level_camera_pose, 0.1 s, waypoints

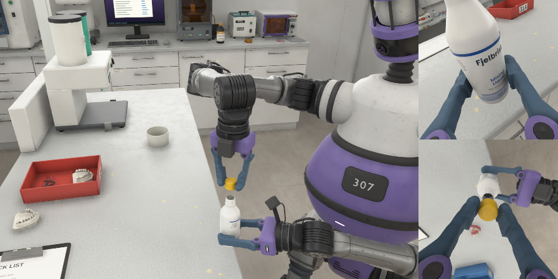R 50 442 638, 0 100 0, 90 0 -43, 26. L 47 592 638, -93 18 31, 31 0 95, 41. Camera 687, 0 47 88, 100 0 0
R513610409500600500590500457026 L512648409407518531531500595041

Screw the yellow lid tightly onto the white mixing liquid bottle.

R513615409500600500589500455000 L512648410406517531531500595032
